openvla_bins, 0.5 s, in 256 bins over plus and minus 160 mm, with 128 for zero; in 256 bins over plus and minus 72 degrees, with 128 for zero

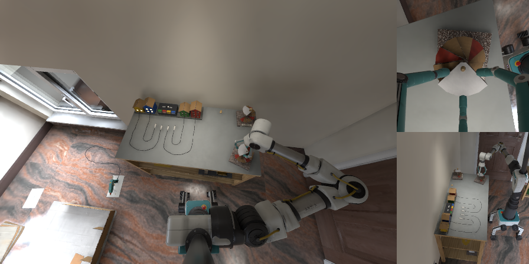R 297 119 879, 1 46 89, -80 53 -27, 56, tips 0 -35 199, 29 18 199, -30 18 199. Base. Camera 965, -1 -46 -89

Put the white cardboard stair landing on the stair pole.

128 127 127 128 128 128 89 128 119 130 140 134 131 114 135 131 128 128 128
